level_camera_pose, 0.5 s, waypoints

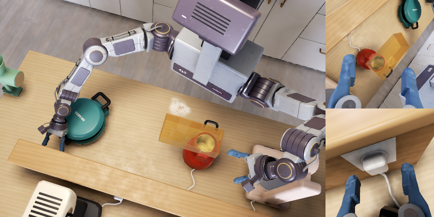R -388 1201 348, -27 63 -73, -94 0 35, 65. L 275 852 194, -55 81 21, -25 -40 88, 72. Base. Camera 1322, 6 91 41, 100 -6 0
R403800337473563427406500535065 L569713298445581521475460588072 B500500500

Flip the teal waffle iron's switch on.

R405800351474592472427501569072
